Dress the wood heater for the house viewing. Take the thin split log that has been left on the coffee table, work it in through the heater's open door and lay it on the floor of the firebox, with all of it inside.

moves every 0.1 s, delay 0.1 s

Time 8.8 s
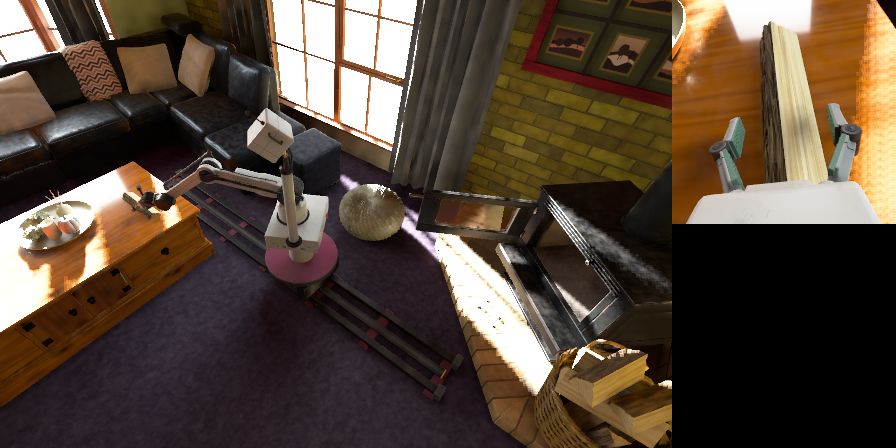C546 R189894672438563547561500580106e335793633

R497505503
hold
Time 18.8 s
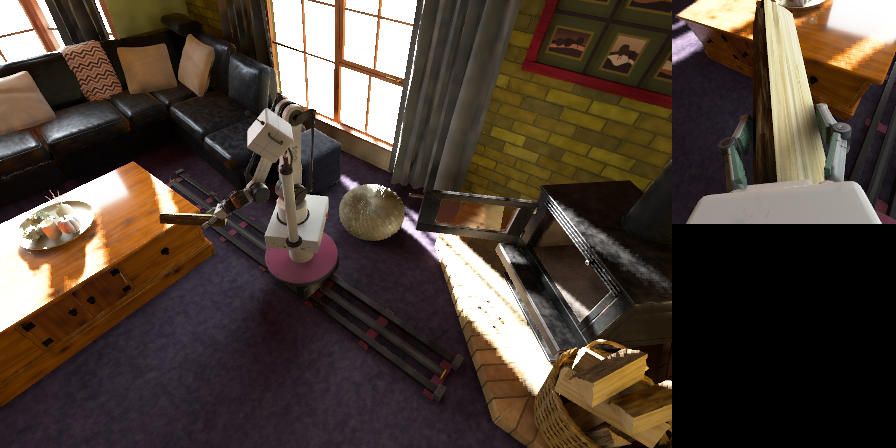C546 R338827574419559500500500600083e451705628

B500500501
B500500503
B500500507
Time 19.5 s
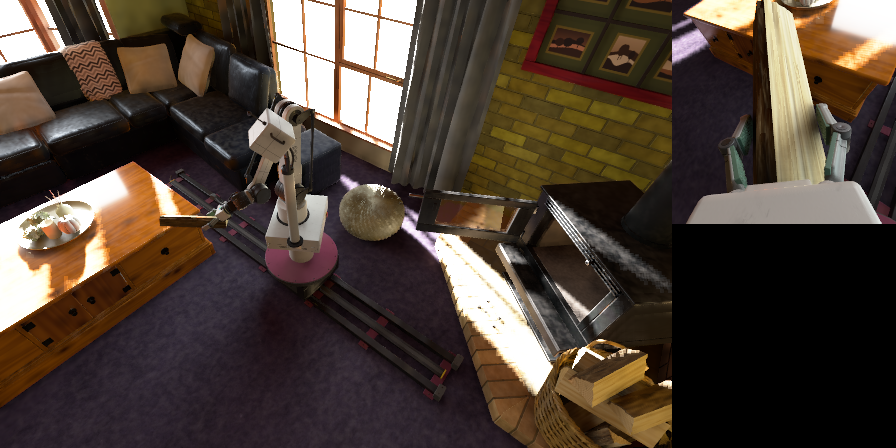C546 R340827570419558497497500600083e451705628

B499501527
B498501531
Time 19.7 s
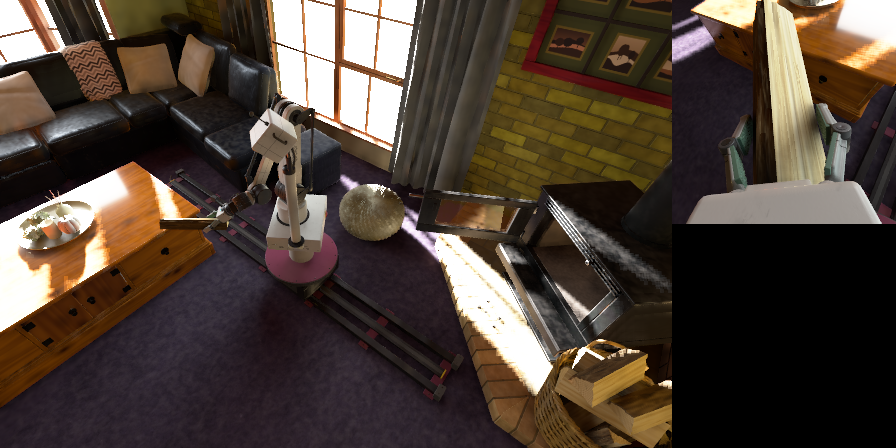C546 R342827566419558494493500600083e451705628

B497501535
B497502539
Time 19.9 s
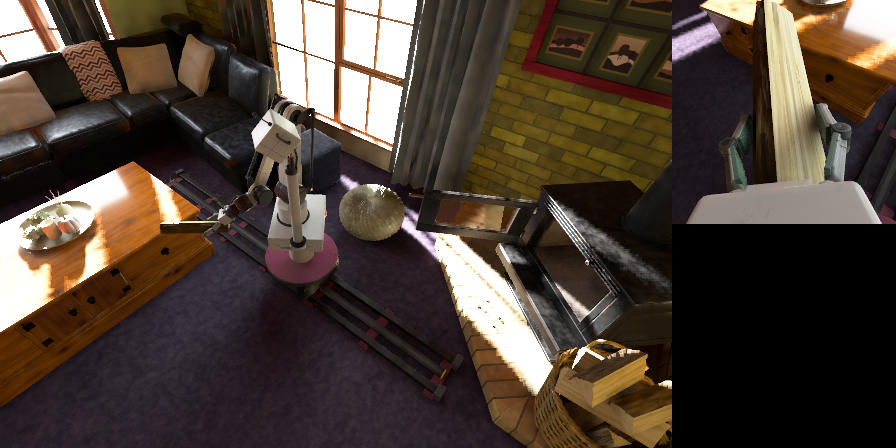C546 R345827561419558491489500599083e451705628

B497504542
B496504546
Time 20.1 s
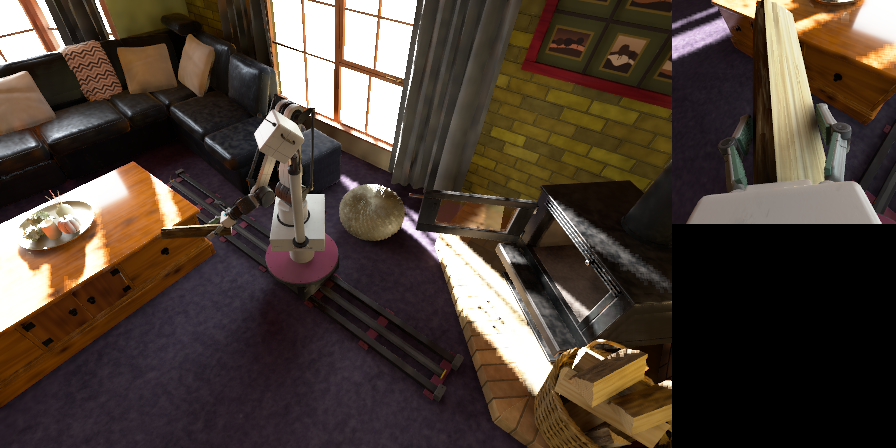C546 R349827554420558486483500599083e451705627

B494505549
B493506553
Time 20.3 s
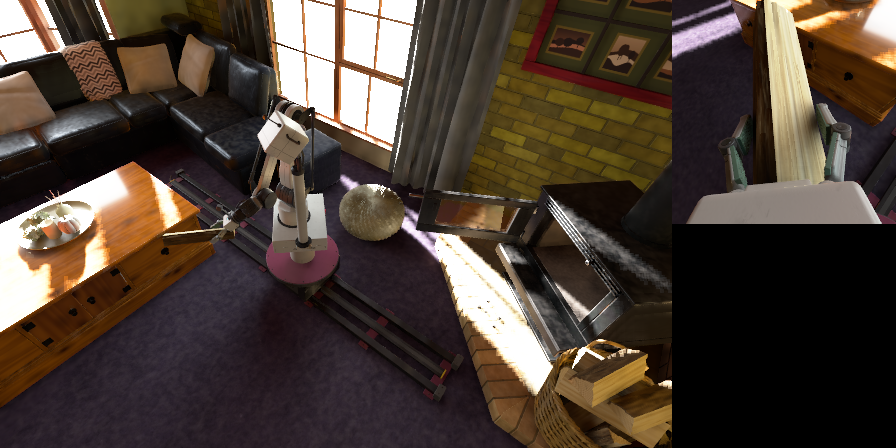C546 R355827547421558481476500597083e451705626

B492508556
B491510559
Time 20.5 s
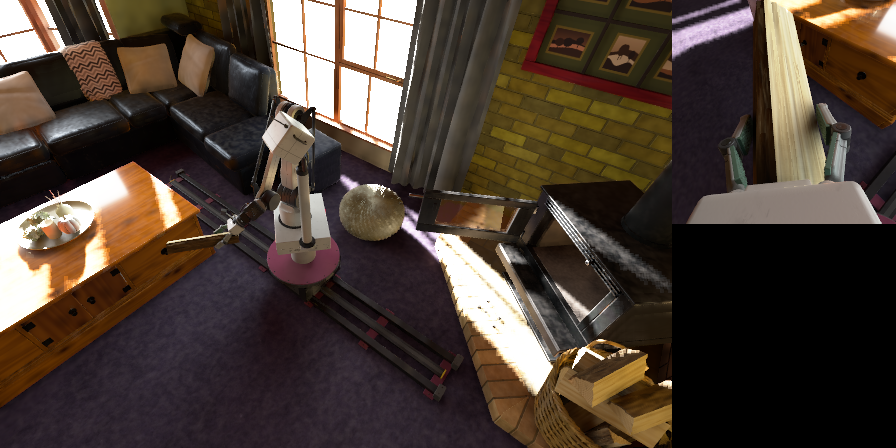C546 R363827538423558475469500595083e452705625

B490513562
B489516565
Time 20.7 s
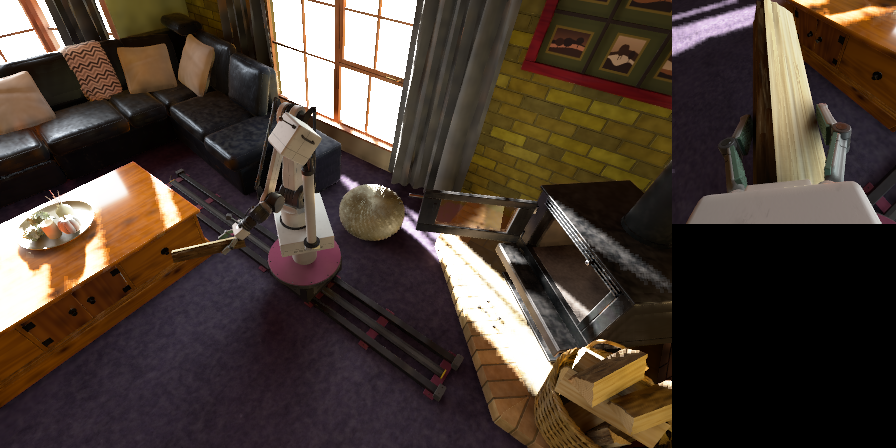C546 R375827526426558467459500591083e455705622

B488518568
B487520571
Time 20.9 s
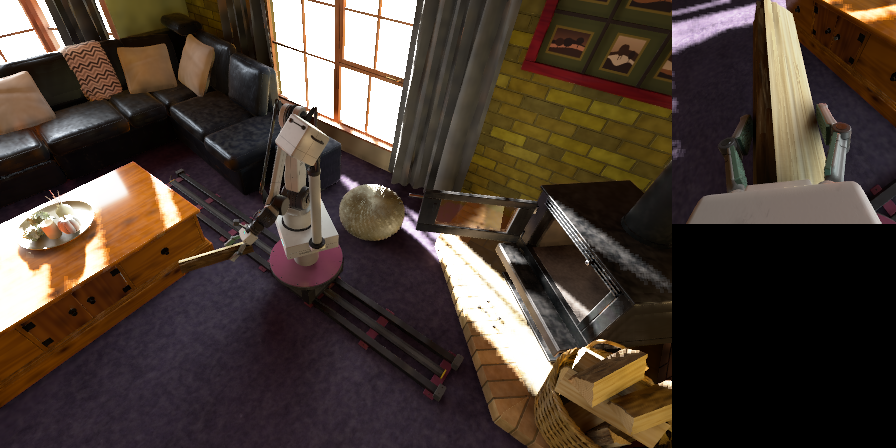C546 R384827518428558461452500588083e456705620

B487524574
B488528576
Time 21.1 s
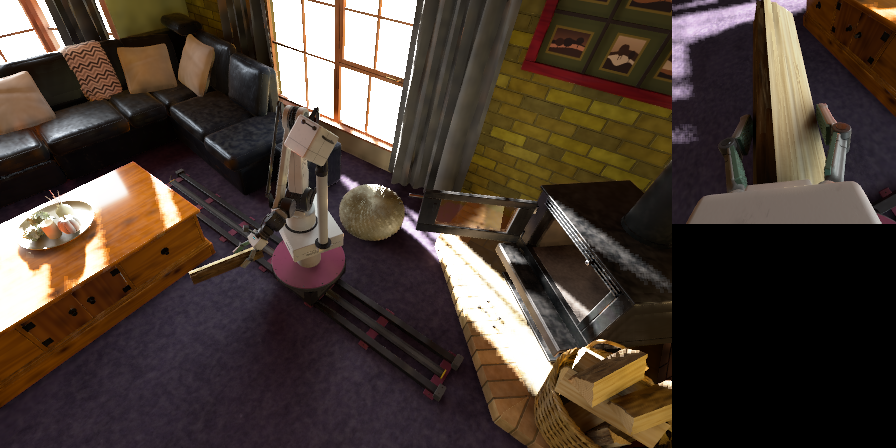C546 R402827505434558452441500581083e461705615

R500499500500500501500 B487531578
B488534580
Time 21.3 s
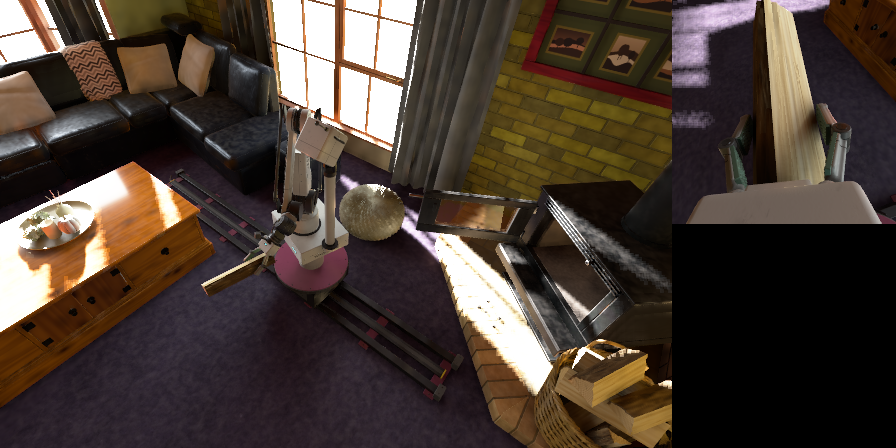C546 R415827497438558447435500576083e463705613

B489538582
B491542584
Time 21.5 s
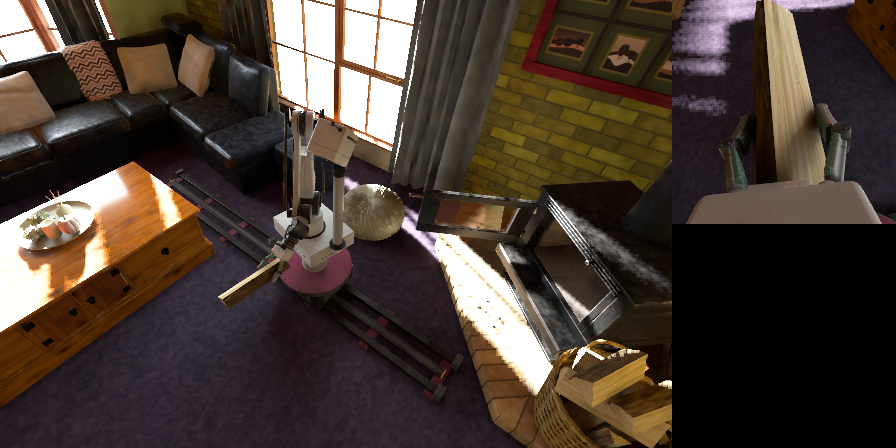C546 R434827487445558441426499568083e469705608

B493546585
B495549587
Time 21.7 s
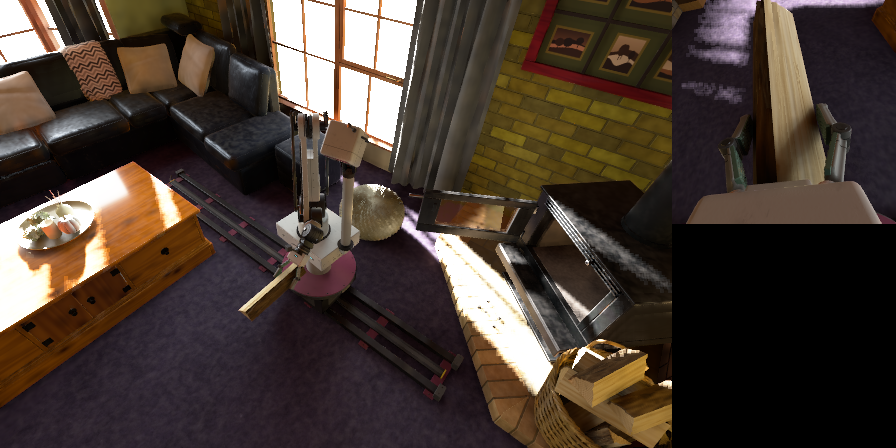C546 R455827477452558434419499558083e475705601

B498551588
B502553590
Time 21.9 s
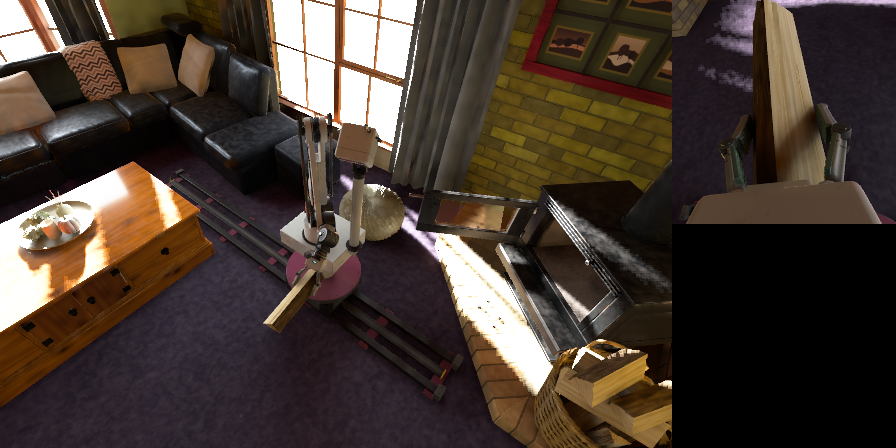C546 R479827468461558429412499548083e482705594

B505555591
B509557591
